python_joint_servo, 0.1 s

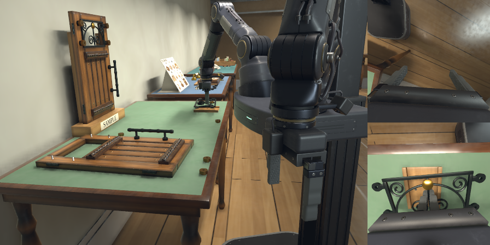R joints 78 40 -3 81 -3 39 -62, 145 -684 53, 0 0 -100, 28 96 0, 5. L joints 42 23 -14 107 -11 35 -46, 282 519 134, 0 0 -100, 0 100 0, 110. Torso joints 578. Base. Camera 517 934 385, -14 -96 -26, -99 15 -4
right.servo_j([1.361, 0.700, -0.052, 1.413, -0.047, 0.686, -1.084])
right.gripper.move(0.005)
left.servo_j([0.728, 0.398, -0.250, 1.864, -0.187, 0.613, -0.808])
left.gripper.move(0.110)
torso.move(0.578)
base.move(0.000, 0.000, 0.000)

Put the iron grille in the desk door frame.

right.servo_j([1.302, 0.599, -0.029, 1.572, -0.107, 0.636, -1.152])
right.gripper.move(0.000)
left.servo_j([0.729, 0.398, -0.250, 1.864, -0.186, 0.613, -0.808])
